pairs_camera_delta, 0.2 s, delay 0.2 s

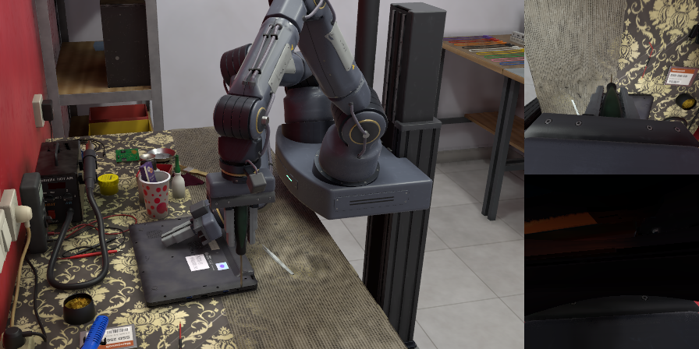R -213 146 1412, -90 43 4, 16 41 -90, 8. L -38 111 1105, -1 91 41, -97 9 -23, 26. Base. Camera 747, 1 -91 -41

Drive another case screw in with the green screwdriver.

R: position x=+1 y=-32 z=-13 rotation rx=+1.9 ry=+4.7 rz=-10.6 grip=+1 | L: position x=+0 y=+0 z=+0 grip=-26 | base forward=+0 left=+0 turn_left=+0.0
